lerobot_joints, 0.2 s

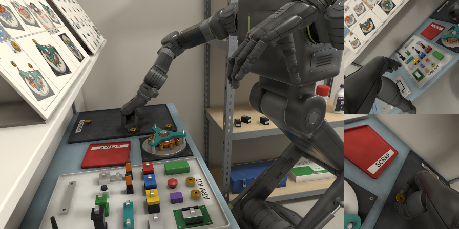R joints 56 61 -81 115 24 -66 82, 452 -275 750, 0 0 -100, 98 -22 0, 11, tips 15 28 124, 16 65 125, 6 43 69, -10 40 61, -21 39 55. L joints 62 89 -27 144 96 -77 33, 302 262 1053, -1 0 -100, -91 41 1, 96, tips 15 12 123, 21 -106 124, 4 -106 125, -13 -107 122, -28 -104 102. Torso joints 261. Base. Camera 648 648 1185, -34 -86 -38, -92 38 -4
{"right_j1.pos": 55.6, "right_j2.pos": 60.5, "right_j3.pos": -81.3, "right_j4.pos": 114.6, "right_j5.pos": 24.5, "right_j6.pos": -66.0, "right_j7.pos": 81.7, "right_grip.pos": 11, "right_thumb_x.pos": 15.1, "right_thumb_y.pos": 28.3, "right_thumb_z.pos": 124.1, "right_index_x.pos": 15.9, "right_index_y.pos": 64.6, "right_index_z.pos": 124.9, "right_middle_x.pos": 6.3, "right_middle_y.pos": 43.4, "right_middle_z.pos": 68.7, "right_ring_x.pos": -9.9, "right_ring_y.pos": 39.9, "right_ring_z.pos": 61.3, "right_little_x.pos": -20.9, "right_little_y.pos": 39.3, "right_little_z.pos": 55.4, "left_j1.pos": 62.2, "left_j2.pos": 89.4, "left_j3.pos": -27.3, "left_j4.pos": 143.8, "left_j5.pos": 95.7, "left_j6.pos": -77.3, "left_j7.pos": 33.4, "left_grip.pos": 100, "left_thumb_x.pos": 15.0, "left_thumb_y.pos": 12.0, "left_thumb_z.pos": 123.1, "left_index_x.pos": 21.1, "left_index_y.pos": -105.7, "left_index_z.pos": 124.2, "left_middle_x.pos": 4.0, "left_middle_y.pos": -106.2, "left_middle_z.pos": 125.3, "left_ring_x.pos": -12.5, "left_ring_y.pos": -106.9, "left_ring_z.pos": 121.5, "left_little_x.pos": -28.1, "left_little_y.pos": -104.4, "left_little_z.pos": 102.2, "t1.pos": 260.7, "forward.pos": 0.0, "left.pos": 0.0, "turn_left.pos": 0.0}

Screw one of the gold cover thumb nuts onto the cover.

{"right_j1.pos": 56.0, "right_j2.pos": 60.8, "right_j3.pos": -81.0, "right_j4.pos": 115.2, "right_j5.pos": 25.1, "right_j6.pos": -66.5, "right_j7.pos": 81.4, "right_grip.pos": 0, "right_thumb_x.pos": 15.9, "right_thumb_y.pos": 38.6, "right_thumb_z.pos": 121.4, "right_index_x.pos": 17.1, "right_index_y.pos": 54.6, "right_index_z.pos": 122.0, "right_middle_x.pos": 6.3, "right_middle_y.pos": 43.5, "right_middle_z.pos": 66.7, "right_ring_x.pos": -9.9, "right_ring_y.pos": 39.9, "right_ring_z.pos": 59.1, "right_little_x.pos": -20.8, "right_little_y.pos": 39.3, "right_little_z.pos": 54.0, "left_j1.pos": 62.2, "left_j2.pos": 89.4, "left_j3.pos": -27.3, "left_j4.pos": 143.8, "left_j5.pos": 95.7, "left_j6.pos": -77.3, "left_j7.pos": 33.4, "left_grip.pos": 100, "left_thumb_x.pos": 15.0, "left_thumb_y.pos": 12.0, "left_thumb_z.pos": 123.1, "left_index_x.pos": 21.1, "left_index_y.pos": -105.7, "left_index_z.pos": 124.2, "left_middle_x.pos": 4.0, "left_middle_y.pos": -106.2, "left_middle_z.pos": 125.3, "left_ring_x.pos": -12.6, "left_ring_y.pos": -106.9, "left_ring_z.pos": 121.5, "left_little_x.pos": -28.2, "left_little_y.pos": -104.4, "left_little_z.pos": 102.2, "t1.pos": 260.7, "forward.pos": 0.0, "left.pos": 0.1, "turn_left.pos": 0.0}
